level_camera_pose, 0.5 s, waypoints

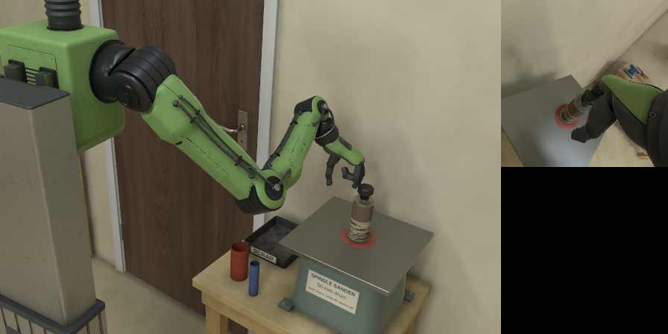R 276 667 1202, 1 100 0, 98 -1 -22, 36, tips 15 7 125, 17 72 125, 6 43 74, -10 40 66. Base. Camera 1057, 2 46 89, 100 -4 0
R569667550501600500598499478036t500500500i500500500m500500500r500500500 B500500500

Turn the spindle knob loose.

R569667547500600500595500469043t500501500i496514501m500500501 B500500499
